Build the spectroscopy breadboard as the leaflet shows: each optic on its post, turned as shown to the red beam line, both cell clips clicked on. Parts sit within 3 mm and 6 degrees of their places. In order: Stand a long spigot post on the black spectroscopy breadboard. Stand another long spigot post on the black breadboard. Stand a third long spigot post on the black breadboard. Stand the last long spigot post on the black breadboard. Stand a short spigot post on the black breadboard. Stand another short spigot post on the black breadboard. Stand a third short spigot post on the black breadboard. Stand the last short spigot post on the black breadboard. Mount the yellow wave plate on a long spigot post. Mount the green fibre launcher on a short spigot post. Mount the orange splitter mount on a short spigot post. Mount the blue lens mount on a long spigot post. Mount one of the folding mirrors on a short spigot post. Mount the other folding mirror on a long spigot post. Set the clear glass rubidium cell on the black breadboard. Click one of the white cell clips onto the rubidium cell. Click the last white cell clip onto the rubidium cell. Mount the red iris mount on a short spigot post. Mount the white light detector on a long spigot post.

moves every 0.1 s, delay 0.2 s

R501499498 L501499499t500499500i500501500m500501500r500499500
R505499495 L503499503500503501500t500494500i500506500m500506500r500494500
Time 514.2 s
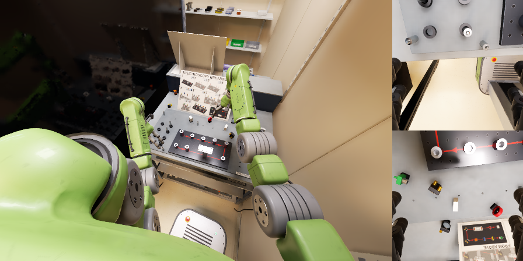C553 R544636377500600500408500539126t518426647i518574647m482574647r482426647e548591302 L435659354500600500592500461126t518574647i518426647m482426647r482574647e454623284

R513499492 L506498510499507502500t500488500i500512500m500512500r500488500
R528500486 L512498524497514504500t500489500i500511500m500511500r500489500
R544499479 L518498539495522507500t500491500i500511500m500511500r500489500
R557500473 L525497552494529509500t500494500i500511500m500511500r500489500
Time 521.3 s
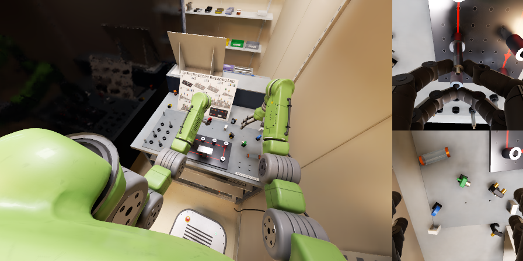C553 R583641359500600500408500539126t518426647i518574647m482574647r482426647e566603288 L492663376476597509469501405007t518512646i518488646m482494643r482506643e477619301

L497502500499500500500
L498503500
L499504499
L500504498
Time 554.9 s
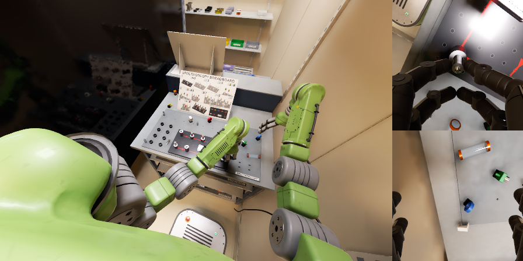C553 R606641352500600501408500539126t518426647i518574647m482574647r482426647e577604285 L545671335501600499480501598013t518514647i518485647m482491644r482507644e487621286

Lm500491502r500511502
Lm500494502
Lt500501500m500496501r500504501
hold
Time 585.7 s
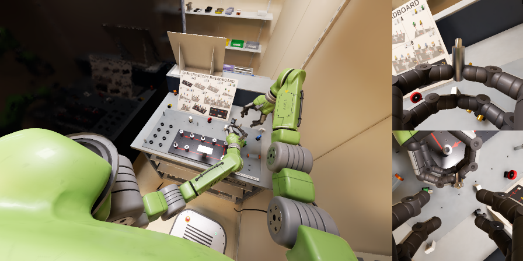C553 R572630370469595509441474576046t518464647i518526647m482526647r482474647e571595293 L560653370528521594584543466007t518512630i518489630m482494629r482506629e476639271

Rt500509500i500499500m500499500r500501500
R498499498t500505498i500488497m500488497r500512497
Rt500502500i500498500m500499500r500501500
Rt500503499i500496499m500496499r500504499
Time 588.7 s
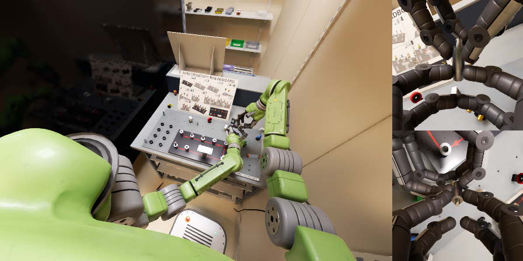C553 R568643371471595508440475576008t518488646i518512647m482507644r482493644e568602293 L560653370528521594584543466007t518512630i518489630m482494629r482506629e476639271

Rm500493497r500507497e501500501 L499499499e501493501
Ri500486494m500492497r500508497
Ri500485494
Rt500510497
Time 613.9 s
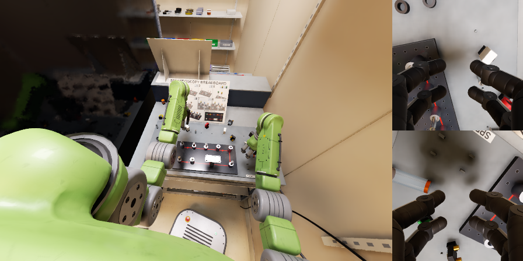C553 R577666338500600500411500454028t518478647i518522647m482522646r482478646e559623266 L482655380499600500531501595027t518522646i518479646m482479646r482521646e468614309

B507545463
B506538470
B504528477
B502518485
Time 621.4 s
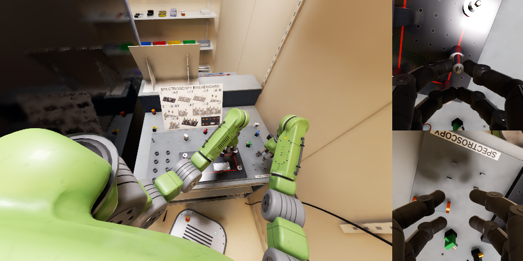C553 R597663332500600500411500454028t518478647i518522647m482522646r482478646e568621263 L544664344500600502465498594007t518512646i518489646m482493644r482505644e491625292

L503501500
L502501500
L501502500
L500503500
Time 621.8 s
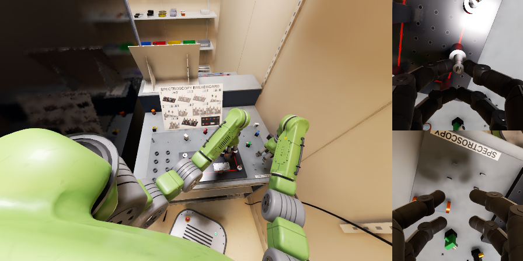C553 R597663332500600500411500454028t518478647i518522647m482522646r482478646e568621263 L545665344500600502465498594007t518512646i518489646m482493644r482505644e492625292

L499504499
L499504499
L499504499
L499504500
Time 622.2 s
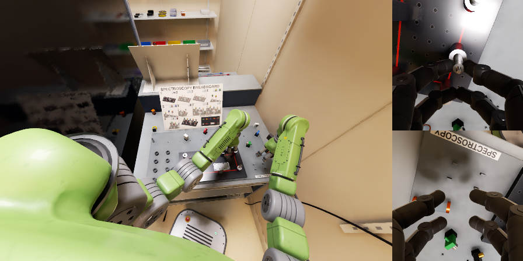C553 R597663332500600500411500454028t518478647i518522647m482522646r482478646e568621263 L545667344500600502465498594007t518512646i518489646m482493644r482505644e492626292

L499504499
L499504499
L499504499
L499504499
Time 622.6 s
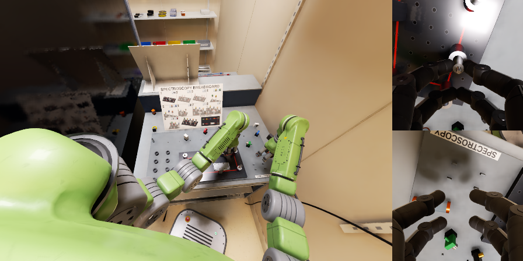C553 R597663332500600500411500454028t518478647i518522647m482522646r482478646e568621263 L545669345500600502465498594007t518512646i518489646m482493644r482505644e492627292

L499503499
hold
hold
hold
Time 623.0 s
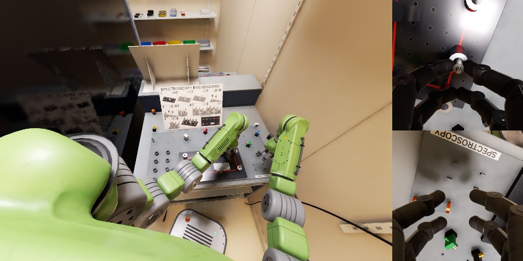C553 R597663332500600500411500454028t518478647i518522647m482522646r482478646e568621263 L545670345500600502465498594007t518512646i518489646m482493644r482505644e491628292

R509499495 Lt500495498i500507497m500504498r500496498
R518499490 Lt500500499i500501500m500501500r500499500
R523500487 Lt500501500i500499500m500499500r500501500
R521500488 Lt500501500i500498500m500498500r500502500
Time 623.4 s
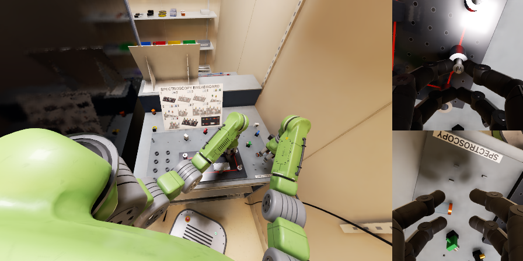C553 R601663330500600500411500455028t518478647i518522647m482522646r482478646e569621262 L545670344500600502465498594009t518513646i518488646m482493644r482506644e492628292

R513499493 Lt500502500i500498500m500498500r500502500
R504499497 L499497500t500503500i500498500m500497500r500503500
L499489500t500507500i500492500m500491501r500510501
L498481499m500490502r500512502
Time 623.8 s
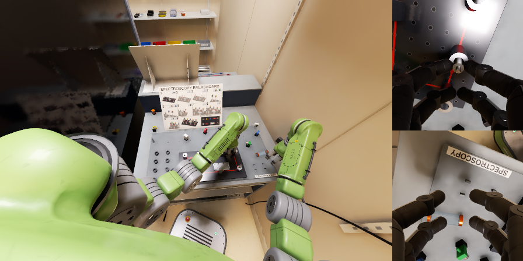C553 R606663327500600500411500454028t518478647i518522647m482522646r482478646e571620261 L545670345500600502465498594014t518516646i518486647m482491644r482508644e491628292

L496480500m500491502r500510502
L491485501r500506501
L479492504500499500500m500497501r500503501
L465497508499498500500m500498501r500502501
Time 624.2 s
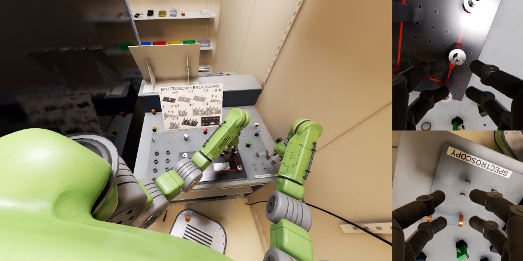C553 R606663327500600500411500454028t518478647i518522647m482522646r482478646e571620261 L544663345500600502465498594027t518521646i518479647m482480646r482520646e491624292

L449499512499497500500
L439499514500496500500m500499500
L434500515500496501500
L434500516500495501500
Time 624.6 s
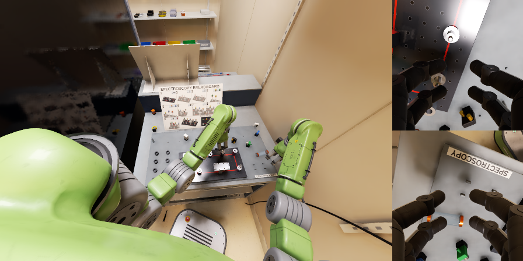C553 R606663327500600500411500454028t518478647i518522647m482522646r482478646e571620261 L525662350501600501462499592027t518521646i518479647m482479647r482522647e481626290

L435500516499495501500
R500499499 L435500516499496501500
L435500515500496501500
L434500515500496501500
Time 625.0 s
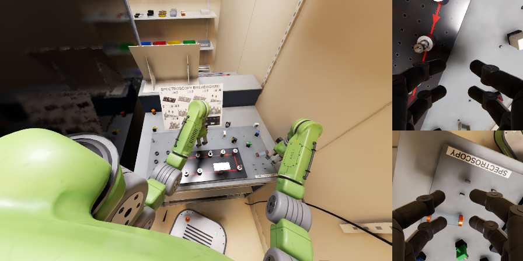C553 R607663327500600500411500454028t518478647i518522647m482522646r482478646e571620261 L498662357501600500456500590027t518521646i518478647m482478647r482522647e471626289

L434499515500495501500
L434500515500495501500
L434500516500495501500
L434500516500496501500
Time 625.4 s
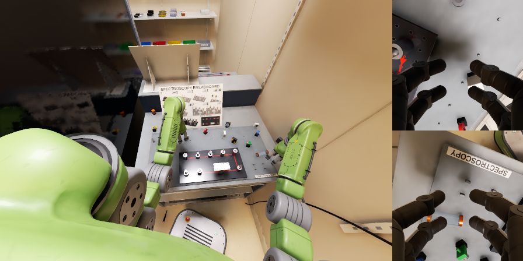C553 R607663327500600500411500454028t518478647i518522647m482522646r482478646e571620261 L471662363501600500450500586027t518521646i518478647m482478647r482522647e463624290

L435499515500496501500
L438501515500496501500
L447509512500496501500
L460517509
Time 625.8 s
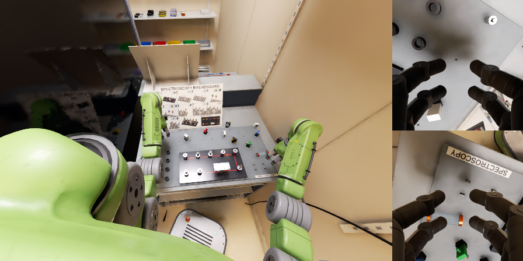C553 R607663327500600500411500454028t518478647i518522647m482522646r482478646e571620261 L445663370501600499445501583027t518521646i518478647m482478647r482522647e455622297

L477520505501499501500
L490518502501499501500
L498510500
L500503499
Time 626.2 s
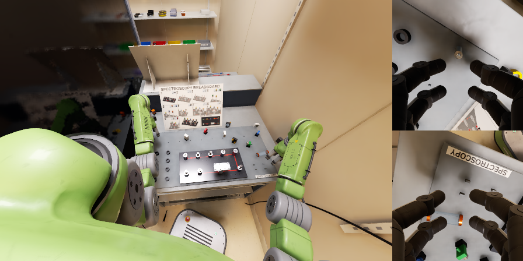C553 R607663327500600500411500454028t518478647i518522647m482522646r482478646e572620261 L434671372501600499443501582027t518521646i518478647m482478647r482522647e451625300

hold
hold
hold
L500499499
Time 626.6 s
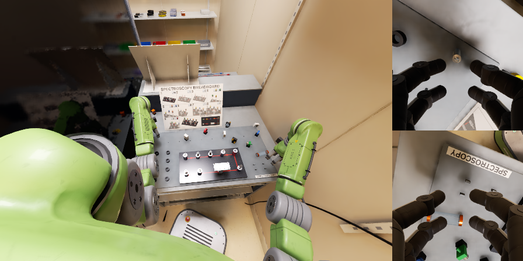C553 R607663327500600500411500454028t518478647i518522647m482522646r482478646e572620261 L433672373500600500442500582027t518521646i518478647m482478647r482522647e451626299

L500501499
L501504498
L502510498
L501516499
L501517499
L500513499
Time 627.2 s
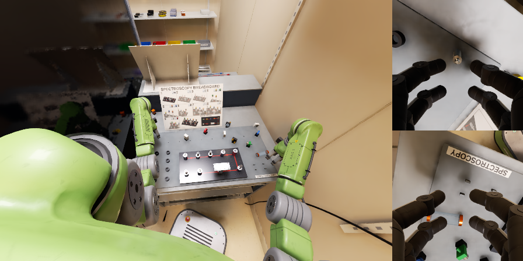C553 R607663327500600500411500454028t518478647i518522647m482522646r482478646e572620261 L434675372500600499442501582027t518521646i518478647m482478647r482522647e451628299

L500508498501500500500
hold
hold
hold
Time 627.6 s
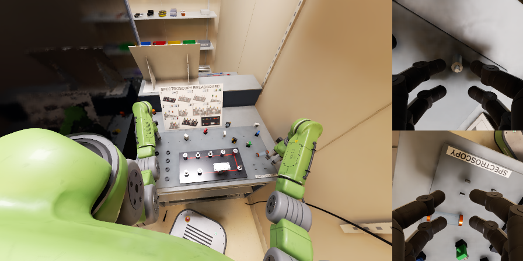C553 R607663327500600500411500454028t518478647i518522647m482522646r482478646e572620261 L434680372500600500442500582027t518521646i518478647m482478647r482522647e451629298

hold
hold
Lt500496501i500505500m500505500r500494500
Lt500490501i500511500m500511500r500489500
Lt500499500i500503499m500503499r500496499
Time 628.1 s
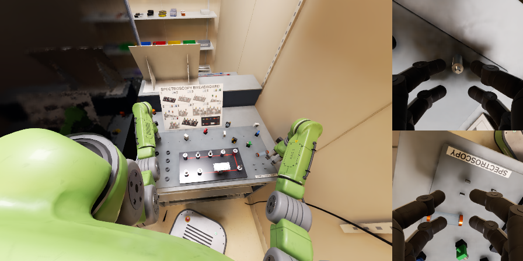C553 R607663327500600500411500454028t518478647i518522647m482522646r482478646e572620261 L434680372500600500442500582025t518521646i518479647m482479647r482521647e451629298

Lt500494498i500509497m500509497r500490497
Lt500495500i500504500m500503500r500496500
Lt500496500i500502501
Lt500502500i500497501m500501501
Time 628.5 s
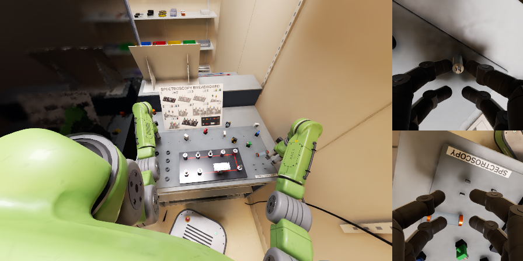C553 R607663327500600500411500454028t518478647i518522647m482522646r482478646e572620261 L434680372500600500442500582010t518513646i518487645m482488645r482510645e451629298

Lt500498498i500505497m500503498r500497498
Lt500493497i500510496m500508496r500491496
Lt500488496i500515494m500513494r500486493
Lm500510496r500489495
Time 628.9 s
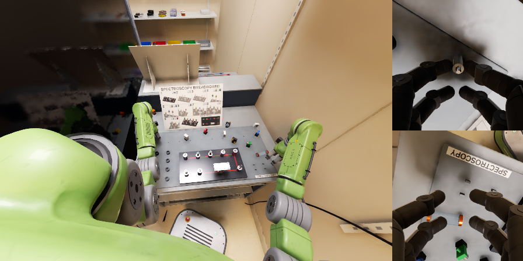C553 R607663327500600500411500454028t518478647i518522647m482522646r482478646e572620261 L434680372500600500442500582009t518513646i518488645m482491644r482507645e451629298

hold
Lt500491496
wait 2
L502491499
L506481498
L518465496
